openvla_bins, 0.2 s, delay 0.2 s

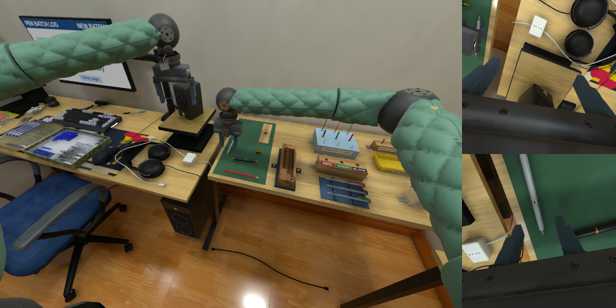R -11 -38 769, 0 74 67, 96 19 -20, 48. L -196 -199 650, 0 74 67, -99 -8 9, 110. Camera 523, 0 -74 -67

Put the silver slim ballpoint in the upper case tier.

128 132 132 128 128 128 52 128 128 128 128 128 128 255
